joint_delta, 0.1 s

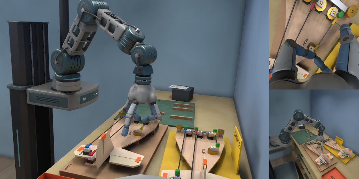R joints 52 -36 29 99 -1 53 -4, 552 -240 892, 0 1 -100, 98 -20 0, 4, tips 0 -11 127, 107 0 151, 0 12 127, -107 0 151. Torso joints 575. Base. Camera 848 -1126 1254, -34 91 -24, 93 35 4

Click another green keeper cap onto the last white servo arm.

R500499501503502494500496t500501499i501500500m500497497r499500500 B500500500
